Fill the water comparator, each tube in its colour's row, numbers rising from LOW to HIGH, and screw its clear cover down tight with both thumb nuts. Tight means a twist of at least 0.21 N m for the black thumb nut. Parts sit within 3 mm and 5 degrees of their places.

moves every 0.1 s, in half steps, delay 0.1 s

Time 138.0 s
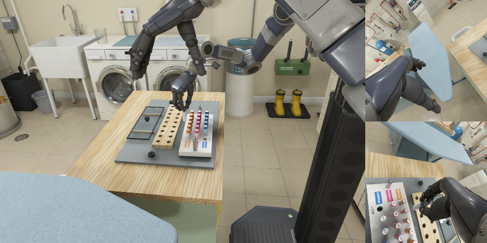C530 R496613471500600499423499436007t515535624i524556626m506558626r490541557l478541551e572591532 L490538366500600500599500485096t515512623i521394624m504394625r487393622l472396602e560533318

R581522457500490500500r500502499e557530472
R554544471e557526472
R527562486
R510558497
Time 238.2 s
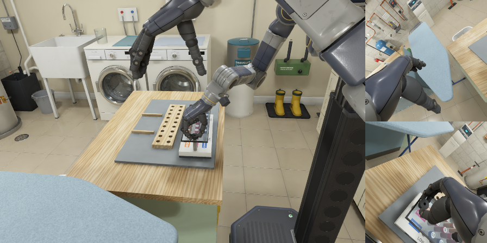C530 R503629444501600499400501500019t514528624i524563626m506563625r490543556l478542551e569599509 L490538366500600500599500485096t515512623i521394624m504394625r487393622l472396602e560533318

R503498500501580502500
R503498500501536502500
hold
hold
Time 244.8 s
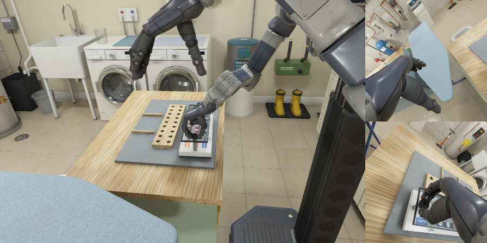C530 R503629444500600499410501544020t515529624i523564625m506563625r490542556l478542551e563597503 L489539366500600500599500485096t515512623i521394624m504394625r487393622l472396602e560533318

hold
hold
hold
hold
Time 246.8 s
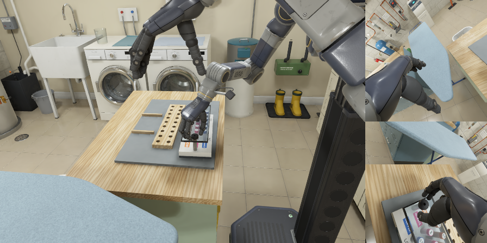C530 R503628444500600501421500439037t514520624i524572625m506573625r490540563l479539558e568595521 L490538366500600500599500485096t515512623i521394624m504394625r487393622l472396602e560533318

R501500504499398498500r500500502l500500501
R501498504499398498500
R501496502499396498500
R502496499499394498500
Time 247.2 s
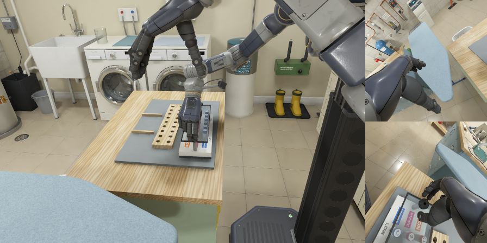C530 R503628445500600501486501401037t514520624i524572625m506573625r490540566l478539560e553582529 L489539366500600500599500485096t515512623i521394624m504394625r487393622l472396602e560533318

R502498499499392498500
R502500499497392500500
R502500499497392500500
R503500500500392500500e441446399
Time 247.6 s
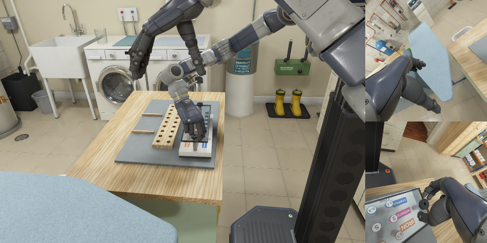C530 R503629444500600500562500421037t514520624i524572625m506573625r490540566l478539560e537572517 L489539366500600500599500485096t515512623i521394624m504394625r487393622l472396602e561533318

R503500500500400500500
R501498502500438500500
R503498503500478500500
R503500503
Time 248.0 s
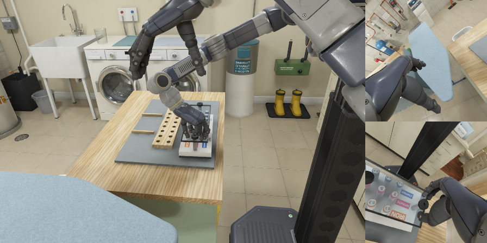C530 R503629444500600500597500477037t514520624i524572625m506573625r490540566l478539560e528563499 L489539365500600500599500485096t515512623i521394624m504394625r487393622l472396602e561533318

hold
hold
Rt501504500i500497500m500496500
Rt501505500
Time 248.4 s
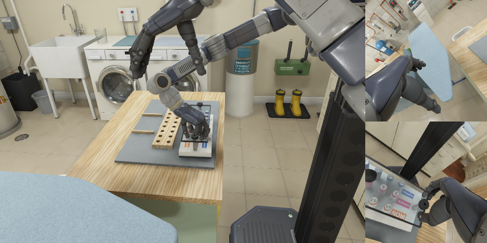C530 R503629444500600500598499479037t514520624i524572625m506573625r490540566l478539560e528563498 L489538366500600500599500485096t515512623i521394624m504394625r487393622l472396602e560533318

Rt500505500i500497500m500495500
Rt500504500i500497500m500495500
Rt500504500i500497500m500496500
Rt500504500i500497500m500495500
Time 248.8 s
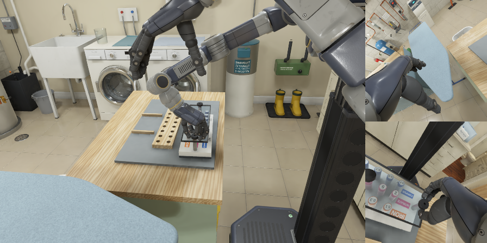C530 R502629444500600500598500479027t515526624i524568625m506567625r490540566l478539560e528563498 L489539366500600500599500485096t515512623i521394624m504394625r487393622l472396602e561533318

Rt500499500i500497500m500495500
Ri500497501m501500500
Ri500496501m500501500
Rt501509498i500498499m500496498r500501499l501500499
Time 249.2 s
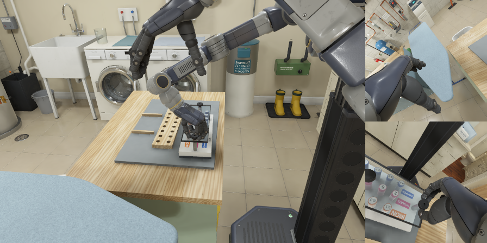C530 R503629444500600500598500479024t515525625i524565626m506565626r490540566l478539560e528563498 L489539366500600500599500485096t515512623i521394624m504394625r487393622l472396602e561533318

Rt501517496i499495498m499491497r500500497l501500497
Rt501513497i499496498m500493498
R503498503500506500500t501514496i499494498m500493497r500500497l501500497
R503500503500546500500t502514496m500492497r500500497l501500497
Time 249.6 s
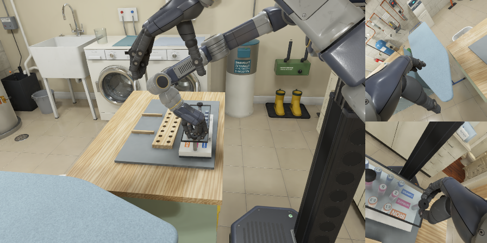C530 R502629444500600500598500478021t515528624i524565625m506564625r490540563l479539557e528563498 L489539366500600500599500485096t515512623i521394624m504394625r487393622l472396602e560533318

R503500503501588502500r500500497e530534584
R504498505501606502500t502516496i499493498m500491497r500500497l500500498
R504500505500610500500t502518495i499492498r500501497l500500498e562548594
R503500503498610501500t503520494i499491498m499489496l500501498
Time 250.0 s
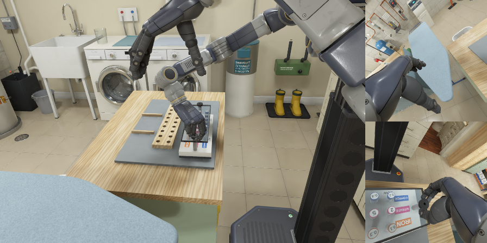C530 R502629444500600501565501424020t514529624i524565625m507564625r490540559l479539554e534569513 L489539366500600500599500485096t515512623i521394624m504394625r487393622l472396602e560533318

R504500502500610500500i498491497r500501498l500501498
R505500503500606500500i498491497m499488495e574544553
R504500502500602500500m500489495r500501499l500501499
R504500502500600500500
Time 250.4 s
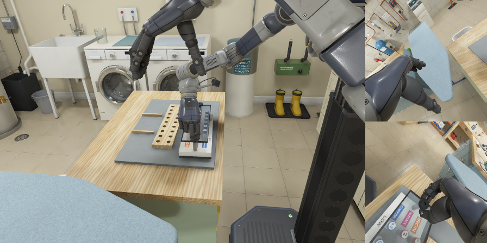C530 R502629444500600501490501401020t514529624i523565625m506563625r490541557l479540552e550580528 L489539366500600500599500485096t515512623i521394624m504394625r487393622l472396602e561533318

R506500501500600503500
R504500499500602503500t504520494r499501499l500501499
R503498500500604500500
R503498500500606500500
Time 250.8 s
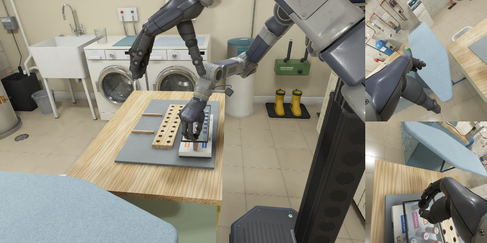C530 R503629444500600500424500436020t514529624i523565625m506563625r490542556l478542551e564591526 L489538366500600500599500485096t515512623i521394624m504394625r487393622l472396602e560533318

R503500500501608502500
R503500500501610502500e475510425
R503500500503610500500
R502498499501586502500
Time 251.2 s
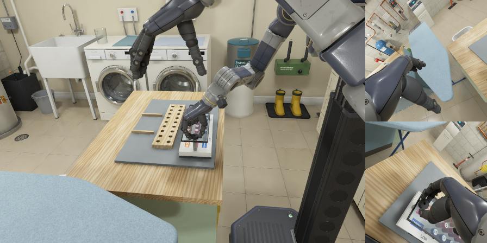C530 R503629444501600499401501512020t515529624i523565625m506563625r490542556l478542551e568599510 L490538366500600500599500485096t515512623i521394624m504394625r487393622l472396602e560533318

R502498499501542502500
hold
hold
hold
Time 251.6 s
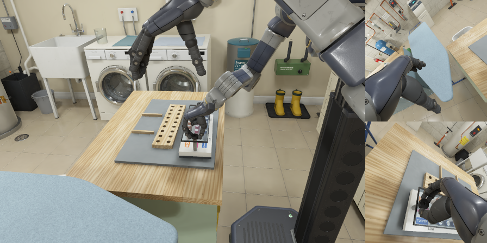C530 R503629444500600499408500540020t514529624i523564625m506563625r490542556l478542551e562597502 L489539366500600500599500485096t515512623i521394624m504394625r487393622l472396602e560533318

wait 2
Rt503520494i499492498m500490496r500501500
Rt501510497i500496499m500495498
R500498500501498502500t500499500i500501500m499500500r500499500
R500498500501494502500t500498500i500502500m500501500r500499500
R503498500500486500500t500498500i500503500m500503500
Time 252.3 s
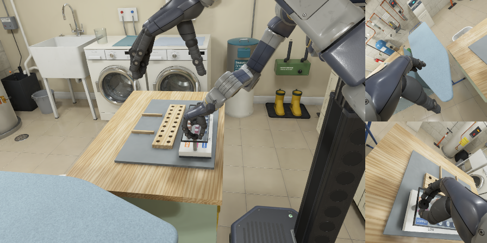C530 R503629444500600500408500539023t514526624i524565625m505564625r490542556l478542551e562597502 L489538366500600500599500485096t515512623i521394624m504394625r487393622l472396602e560533318

R504498502500454500500t501498500i500504500m500504500e522504534
R503498503500418500500t501494500i500506500m500508500r500499502l500499502
R503496503500400500500t501495500r500499506l500499503e543502563
R504496502500392500500t500497500r500499505l501498506
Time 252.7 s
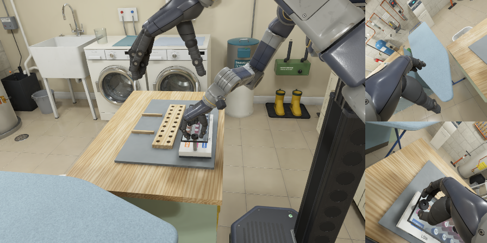C530 R503629444500600500400500496033t515522624i524571625m506570625r490541557l478541552e567598509 L489539366500600500599500485096t515512623i521394624m504394625r487393622l472396602e560533318

R503496500500392500500l500499504e488470574
R501496502497394500500r500500502l500500502
R501498502499396498500r500500502l500500502
R503498503499398498500r500500502
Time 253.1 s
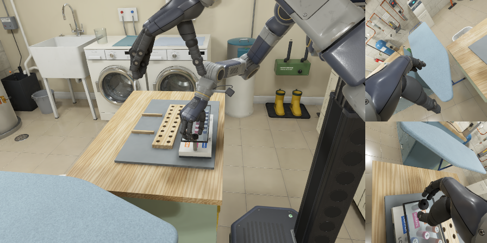C530 R503628444500600501434501425037t515520624i524572625m506573625r490540562l478540556e566592524 L489539366500600500599500485096t515512623i521394624m504394625r487393622l472396602e560533318

R503498503499400498500r500500502
R501498502497400500500r500500502l501500501
R502498499497396500500r500500502l501500501
R502498499499394498500
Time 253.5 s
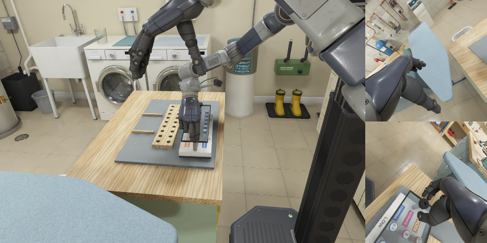C530 R503628445500600501504501400037t515520624i524572625m506573625r490540565l478540558e551580529 L489539366500600500599500485096t515512623i521394624m504394625r487393622l472396602e560533318

R502498499499392498500r500500501l500499501
R502500499499390498500
R503500500498390501500e433446402
R503500500498390501500
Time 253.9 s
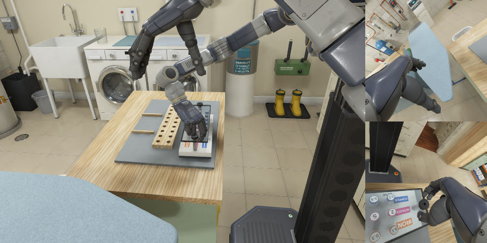C530 R503629444501600500576500435037t515520624i524572625m506573625r490540566l478539559e535570514 L489539366500600500599500485096t515512623i521394624m504394625r487393622l472396602e561533318

R501500502500414500500
R503500500500460500500
R503500503501490502500
hold
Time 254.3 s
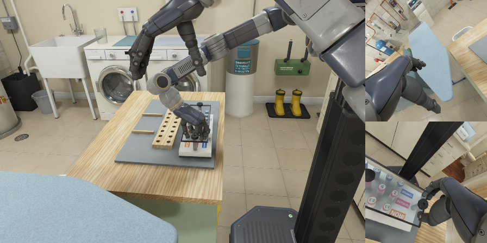C530 R503629444500600500598500479037t515520624i524572625m506573625r490540566l478539560e527562498 L489539365500600500599500485096t515512623i521394624m504394625r487393622l472396602e561533318

R503500503500500500500
R503500503
hold
Rt500505500i500496500m501495500
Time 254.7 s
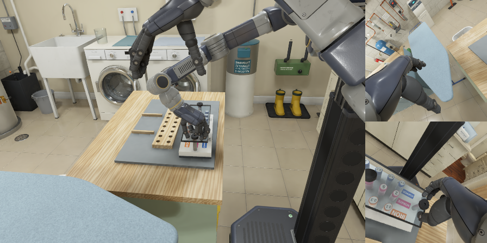C530 R503629444500600500598500479037t515520624i524572625m506573625r490540566l478539560e527562498 L489539366500600500599500485096t515512623i521394624m504394625r487393622l472396602e560533318

hold
Rt500505500i500496500m500495500
Rt500504500i500496500m500495500
Rt500504500i500496500m500495500
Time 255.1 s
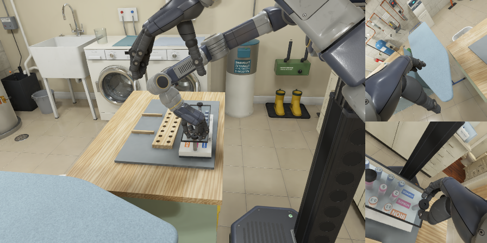C530 R503629444500600500598500479027t515526624i524568625m506567625r490540566l478539560e527562498 L489539366500600500599500485096t515512623i521394624m504394625r487393622l472396602e561533318

R503498500t500504500i500496500m500495500
Rt500499500i500496500m499500500
Rt500502499i500501500m500499499
Rt501510497i499497499m500495498r500500499l501500499
Rt501517495i499494498m500492497r500500497l501500497
R503498503500524500500t501516496
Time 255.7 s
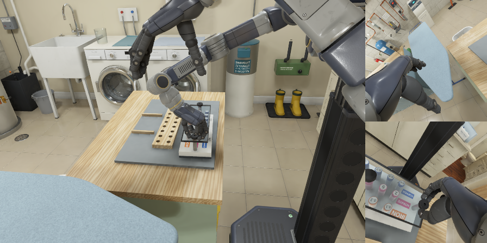C530 R503629444500600500598500479022t515527624i524565625m506564625r490540566l479539559e527562498 L489539366500600500599500485096t515512623i521394624m504394625r487393622l472396602e561533318

R503500503500570500500r500500497l501500497e520524566
R504500502500600500500i499494498m500492497r500500497l501501497
R504498502498608501500t502516496i499493498
R503500503498610501500t502519495i499492498m499491497r500500497l500500498e566550591
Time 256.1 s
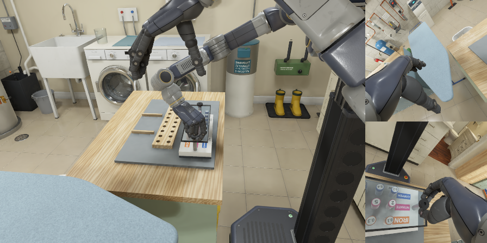C530 R502629444500600500579500439020t515529624i524564625m506564625r490540562l479539555e532567510 L489539366500600500599500485096t515512623i521394624m504394625r487393622l472396602e561533318

R503500503501610502500t503521494i498491498m499490496l500500498
R504500502501608502500i498491497r500501497l500500498
R503500500500604500500m500489495l500501498e571540546
R503500500500600500500
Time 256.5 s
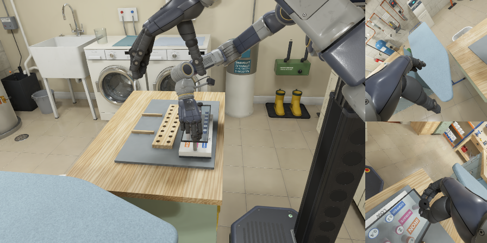C530 R503629444500600501509501400019t515530624i524564625m506564625r490540559l479540553e548578528 L489538366500600500599500485096t515512623i521394624m504394625r487393622l472396602e561533318

R503500500500598500500t503520493r500501499l500501499
R503500500498596501500
R503500500500598503500
R503498500501604502500m499490496r499501499l500501499
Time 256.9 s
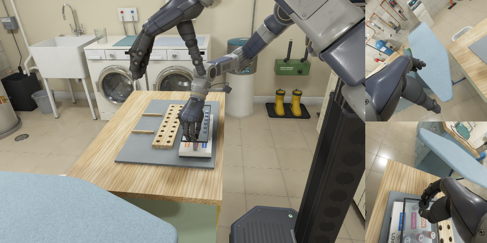C530 R503629444501600500439500421019t515529624i524564625m506564625r490541557l479541551e561588529 L489539366500600500599500485096t515512623i521394624m504394625r487393622l472396602e560533318

R501498502502608499500
R501500502502610499500e497526420
R501500502503610500500
R501498502503606503500
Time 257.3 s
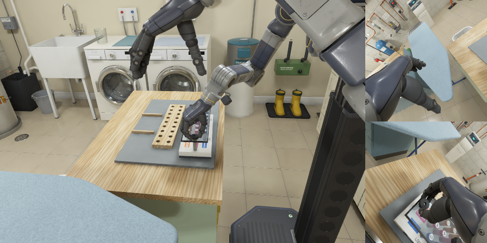C530 R503629444501600499401501489019t515529624i524564625m506564625r490542556l478542551e568598513 L490538366500600500599500485096t515512623i521394624m504394625r487393622l472396602e560533318

R501498502503570503500
hold
hold
R503498503502500499500
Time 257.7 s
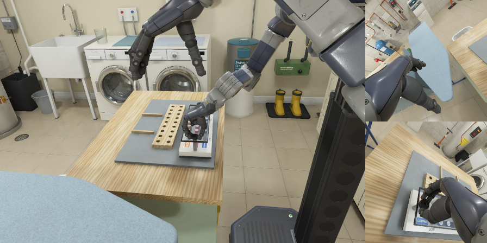C530 R503629444499600499408500539019t515529624i523564625m505563625r490542556l478542551e562597502 L489539366500600500599500485096t515512623i521394624m504394625r487393622l472396602e560533318

hold
R501498502
Re491494502
hold
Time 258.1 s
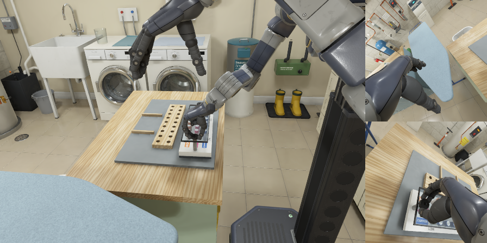C530 R503629444500600500408500539019t515529624i523564625m505563625r490542556l478542551e562597502 L489539366500600500599500485096t515512623i521394624m504394625r487393622l472396602e560533318

Rt501513496i499494498m500493497r500501500
Rt500503500i500499500m500498500r500501500
R501498502500498500500t500499500i500501500m500501500r500499500
R501498502500494500500t500498500i500503500m500503500r500499500
R503498503500482500500t500497500i500504500m500504500
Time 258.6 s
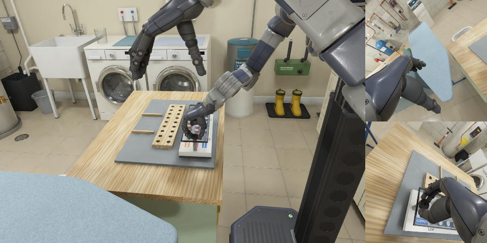C530 R503629444500600500408500539022t515527625i524565625m505564625r490542556l478542550e561597503 L489539366500600500599500485096t515512623i521394624m504394625r487393622l472396602e560533318

R503498503500446500500t500495500i500506500m500506500r500500501l500500501
R503498503500414500500t500495500m500506500r500500503l501497503e544510560
R504496502500398500500i500503500r500499503l501498505
R503496500498392501500m501502500r500499506l500499503e514482574
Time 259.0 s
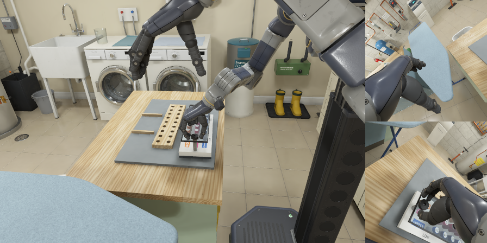C530 R502629444500600500400500502033t515522625i524571625m505570625r490542557l478541552e567598510 L489539366500600500599500485096t515512623i521394624m504394625r487393622l472396602e560533318

R503496500498392501500i500501501m501501500r500499505l500500505
R504498502499394498500r500500504
R501498502499396498500i500501500r500500502l501500504
R500498503499400498500r500500502
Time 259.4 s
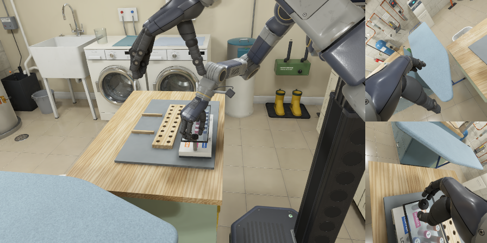C530 R503628444500600501430501429037t515521625i524572626m506573625r490540564l478539558e564591526 L489538366500600500599500485096t515512623i521394624m504394625r487393622l472396602e560533318

R501498502499400498500l500500501
R503496500497400500500
R503496500497396500500
R502498499499392498500
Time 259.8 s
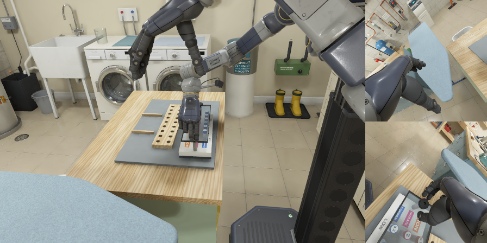C530 R503629444499600501498501400037t515521625i524573625m506573625r490540565l478539560e549578530 L489539366500600500599500485096t515512623i521394624m504394625r487393622l472396602e560533318

R502498499499390498500
R502500499499390498500e427448407
R502500499499390498500
R503500500500392500500
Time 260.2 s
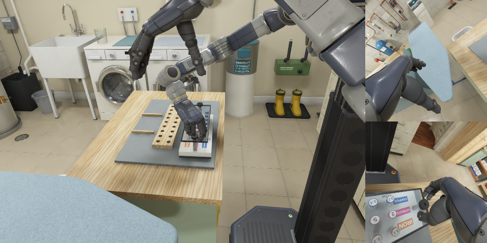C530 R503629444500600500572500431037t515521625i524573625m506573625r490540566l478539560e533568514 L489539366500600500599500485096t515512623i521394624m504394625r487393622l472396602e561533318

R504500502500424500500
R504498502500468500500
R503500503
hold
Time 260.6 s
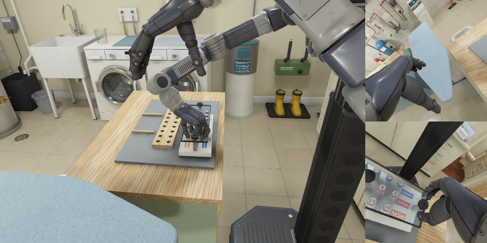C530 R503629444501600500598499479037t515521625i524573625m506573625r490540566l478539560e527562498 L489539365500600500599500485096t515512623i521394624m504394625r487393622l472396602e561533318

Rt500502500i500499500m500498500
Rt500506500i500496500m500495500
hold
Rt500505500i500496500m500495500
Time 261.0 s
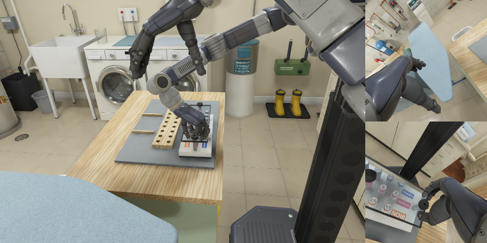C530 R503629444501600500598499479033t515523625i524572625m506571625r490540566l478539560e527562498 L489539366500600500599500485096t515512623i521394624m504394625r487393622l472396602e560533318

Rt500505500i500495500m500495500
Rt500500499m500495500
Rt500499500i500495500m500495500
Ri500495500m500500499
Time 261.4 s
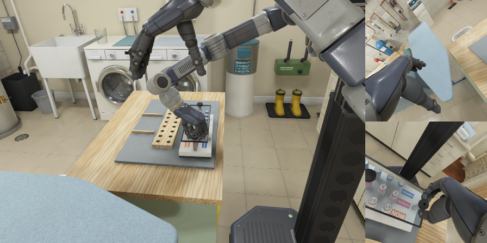C530 R503629444501600500598499479024t515526625i524566625m506565626r490540566l478539560e527562498 L489539366500600500599500485096t515512623i521394624m504394625r487393622l472396602e561533318

Ri500498500m500501500
Rt501508498i500498499m500496499
Rt501516496i499495498m500492498r500500497l501500497
Rt501514496
